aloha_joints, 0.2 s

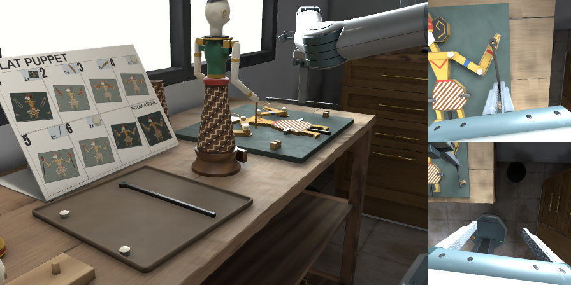R joints 107 33 -79 128 -66 97 -82, 416 -113 286, 0 0 -100, 0 -100 0, 128. L joints 73 29 -71 92 75 -100 73, 647 145 68, 1 0 -100, 22 -98 0, 7. Torso joints 614. Base. Camera -23 1400 365, 61 -73 -31, -76 -64 0
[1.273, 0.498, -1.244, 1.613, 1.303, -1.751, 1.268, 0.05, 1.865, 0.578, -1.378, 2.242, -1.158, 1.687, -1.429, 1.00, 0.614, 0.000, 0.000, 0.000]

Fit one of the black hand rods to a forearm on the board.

[1.272, 0.501, -1.244, 1.613, 1.302, -1.750, 1.265, 0.00, 1.865, 0.578, -1.378, 2.242, -1.158, 1.687, -1.429, 1.00, 0.614, 0.000, 0.000, 0.000]
